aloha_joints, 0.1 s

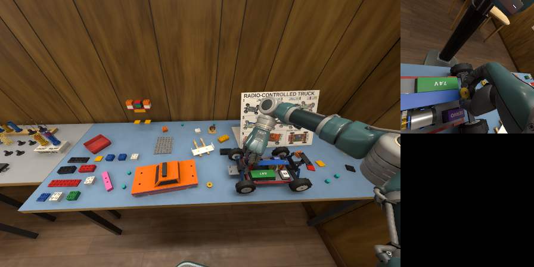R joints 94 33 -105 71 130 -100 -122, 513 -133 931, -3 1 -100, -94 35 3, 17, tips 14 31 124, 24 63 125, 6 62 125, -10 40 64, -21 39 58. Torso joints 665. Base. Camera 136 15 1392, 72 15 -68, 21 -98 0
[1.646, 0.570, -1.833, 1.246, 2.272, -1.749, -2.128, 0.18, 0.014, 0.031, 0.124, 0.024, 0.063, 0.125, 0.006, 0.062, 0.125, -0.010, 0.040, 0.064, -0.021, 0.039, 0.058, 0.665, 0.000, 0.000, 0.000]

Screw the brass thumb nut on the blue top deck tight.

[1.655, 0.717, -1.830, 1.367, 2.349, -1.491, -1.770, 0.01, 0.017, 0.045, 0.120, 0.023, 0.055, 0.123, 0.006, 0.054, 0.122, -0.010, 0.040, 0.061, -0.020, 0.039, 0.056, 0.665, 0.000, 0.000, 0.000]
